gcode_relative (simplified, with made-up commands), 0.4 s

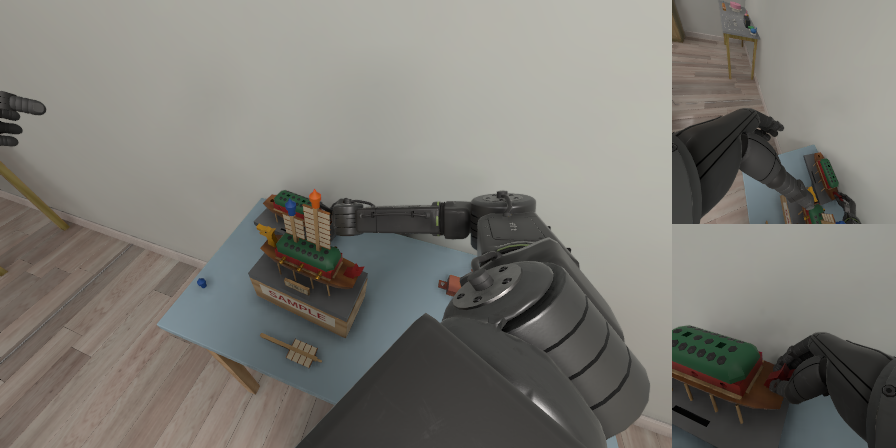R 548 -416 85, 54 18 -82, 34 -94 1, 8, tips 14 29 104, 21 50 106, 5 50 105, -8 36 47, -18 35 43. L 520 4 542, 10 -81 -58, -88 -35 33, 81, tips 13 10 103, 18 -89 104, 3 -90 105, -11 -90 102, -24 -88 86. Base. Head -42 47. Camera 112 -54 668, 51 -45 -73, -67 -75 0

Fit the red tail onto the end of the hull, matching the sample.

T1 G91 G1 X0.0 Y0.0 Z0.0 A0.0 B0.0 C0.0 S17.1
T1 M100 (thumb) -0.2 -6.5 0.5
T1 M100 (index) 0.0 6.6 0.2
T1 M100 (middle) 0.0 6.9 0.5
T1 M100 (ring) 0.0 -0.1 1.1
T1 M100 (little) -0.2 -0.5 1.5
T2 G91 G1 X0.0 Y-0.3 Z0.0
